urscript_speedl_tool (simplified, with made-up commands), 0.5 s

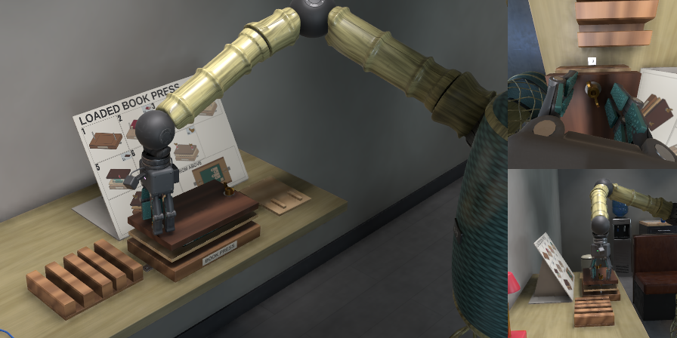R -197 1014 1580, -1 100 1, -46 -1 89, 60. Camera 1139, 1 49 87, 100 -3 0

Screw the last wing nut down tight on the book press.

speedl(in_tool([0.000, 0.001, 0.001, 0.00, 0.00, -0.01]), a=5)
rq_move(254)
